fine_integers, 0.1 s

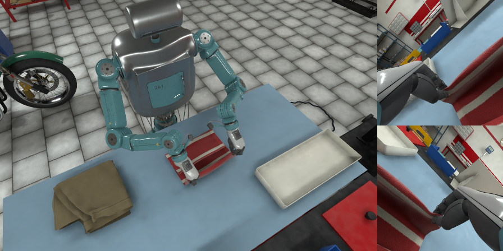R 600 -101 87, 6 0 -100, 99 9 6, 1, tips 15 33 124, 21 50 125, 7 49 126. L 575 142 87, 5 1 -100, -99 -9 -5, 1, tips 15 -34 125, 21 -49 125, 8 -50 126. Base. Camera 904 -256 956, -53 26 -81, 47 88 -2
59985,-10120,8691,20958,22827,564,108,1485,3295,12426,2118,4953,12512,681,4853,12631,57513,14182,8733,-22913,20924,-447,64,1476,-3383,12479,2142,-4930,12535,840,-4963,12594,0,0,0

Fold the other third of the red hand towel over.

59769,-10196,8824,21029,22821,574,0,1839,6208,11232,1929,3201,11654,496,3743,11977,57353,14154,8794,-22926,20931,-407,0,1895,-6598,11089,1845,-2937,11569,481,-3952,12007,-12,0,0
